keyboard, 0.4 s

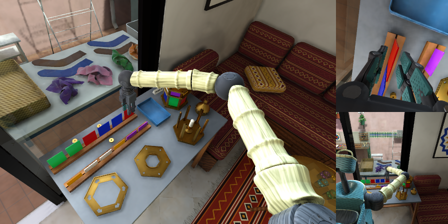R -120 850 694, 0 100 0, 74 -1 -68, 30. Base. Camera 948, 10 77 63, 99 -13 0

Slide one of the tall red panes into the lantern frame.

> s1 x30
